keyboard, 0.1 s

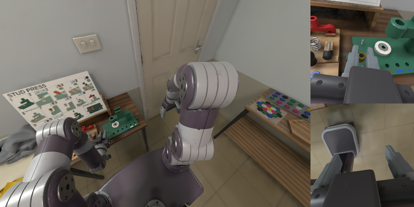R 91 538 369, 0 100 0, 86 0 52, 94. L -352 670 290, -30 37 88, 95 0 32, 18. Base. Camera 733, 0 77 64, 100 0 0

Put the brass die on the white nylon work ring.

L> d10 f3 w18 e2 x8
